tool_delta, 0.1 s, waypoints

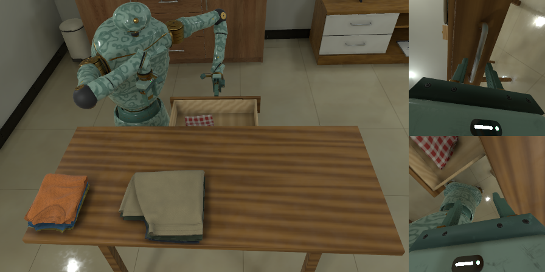R -315 953 1227, 1 100 0, -37 1 -93, 70. L -10 1148 1459, -7 26 -96, 0 97 26, 40. Base. Camera 1827, -5 70 71, 100 7 0

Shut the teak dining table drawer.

R499502500500499501500 L502500522499500500500 B500500500
